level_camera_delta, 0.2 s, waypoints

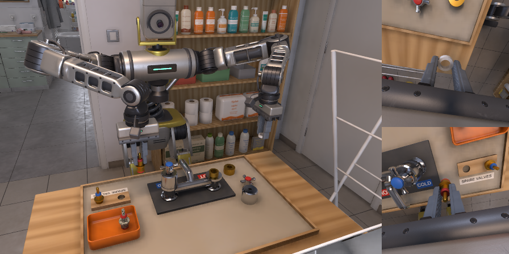R -140 445 675, 0 100 0, -94 0 -35, 16. L 267 442 856, 0 100 0, -31 0 95, 28. Base. Camera 1437, 1 44 90, 100 -2 0

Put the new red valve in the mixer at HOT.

R542469509500500500484 L500500500500500500473 B500500500
